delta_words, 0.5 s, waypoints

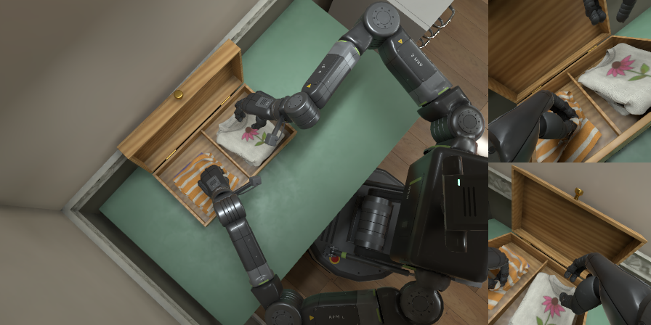R 14 1168 302, -19 97 -15, -80 -7 59, 28, tips 15 25 124, 23 69 125, 6 69 125, -10 40 66, -22 39 59. L -69 1291 153, 11 99 9, 63 0 -78, 0, tips 16 -44 125, 26 -53 126, 6 -48 125, -10 -41 57, -22 -41 51. Base. Camera 2115, 0 99 15, 100 0 0

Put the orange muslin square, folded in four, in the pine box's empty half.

R left 1 near 1 open 1t499500500i500501500m500500500r500501500l500500500 L right 18 near 1 tipnear 3 tipright 2t504463479i493520490m498517489r500498499l501500500 B500500500
